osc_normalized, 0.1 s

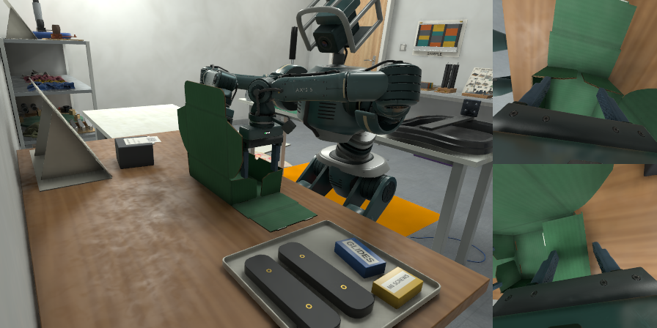R 477 -89 92, 36 20 -91, 7 -98 -19, 65. L 459 148 84, 0 0 -100, 100 0 0, 88. Base. Camera 965 807 399, -54 -77 -34, -82 56 3

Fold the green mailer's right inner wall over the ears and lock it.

[0.001, -0.003, -0.011, 0.078, -0.003, 0.031, -0.19, 0.000, 0.000, 0.000, 0.000, 0.000, 0.000, -0.61, 0.000, 0.000, 0.000]
